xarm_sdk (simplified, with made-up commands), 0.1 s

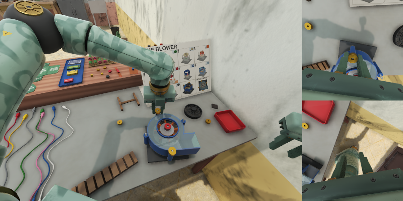R 390 -320 175, 0 0 -100, -30 -95 0, 34. L 470 76 135, 0 0 -100, 32 -95 0, 23. Base. Head 15 46. Camera 156 21 525, 67 18 -72, 26 -97 0
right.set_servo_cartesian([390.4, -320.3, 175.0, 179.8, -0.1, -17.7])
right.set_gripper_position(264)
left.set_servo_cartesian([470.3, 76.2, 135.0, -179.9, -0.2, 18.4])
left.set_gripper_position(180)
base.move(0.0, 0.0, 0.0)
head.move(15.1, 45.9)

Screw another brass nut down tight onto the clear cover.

right.set_servo_cartesian([390.1, -320.3, 175.1, 179.8, -0.2, -17.7])
left.set_servo_cartesian([469.8, 75.9, 134.6, -179.9, -0.2, -8.5])
left.set_gripper_position(3)
base.move(-0.1, 0.0, 0.0)
